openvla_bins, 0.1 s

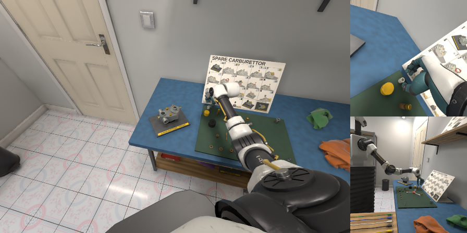R 216 -83 906, -1 61 79, -27 -76 58, 29, tips 15 25 124, 23 69 125, 6 69 125, -10 40 66, -21 39 60. Base. Head -26 49. Camera 694, 0 -65 -76

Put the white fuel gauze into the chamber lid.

128 132 132 128 128 128 79 128 128 128 128 128 128 128 128 128 128 128 128 128 128 128 128 128 128 128 128
